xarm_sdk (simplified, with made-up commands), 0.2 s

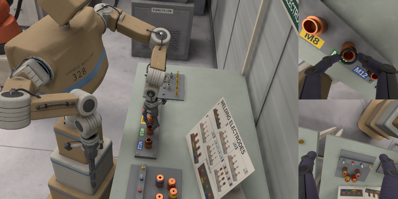R 318 -344 274, 0 0 -100, -50 87 0, 126, tips 0 -74 146, 0 74 147. L 353 117 74, 0 0 -100, 87 -50 0, 30, tips 0 24 145, 0 -22 145. Base. Camera 758 -942 1245, -27 70 -66, 92 39 4
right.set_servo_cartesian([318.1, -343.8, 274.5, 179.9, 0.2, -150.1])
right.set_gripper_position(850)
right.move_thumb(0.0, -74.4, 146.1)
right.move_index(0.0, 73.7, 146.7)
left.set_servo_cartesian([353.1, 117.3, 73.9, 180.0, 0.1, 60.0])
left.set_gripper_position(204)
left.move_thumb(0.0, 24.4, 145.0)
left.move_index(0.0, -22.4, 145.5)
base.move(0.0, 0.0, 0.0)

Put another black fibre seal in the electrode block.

right.set_servo_cartesian([318.1, -343.5, 274.5, 180.0, 0.1, -150.1])
right.move_index(0.0, 73.6, 146.8)
left.set_servo_cartesian([353.4, 117.3, 71.6, 180.0, 0.1, 60.0])
left.set_gripper_position(103)
left.move_thumb(0.0, 3.3, 137.0)
left.move_index(0.0, 10.0, 131.0)
base.move(0.2, -0.1, 0.0)
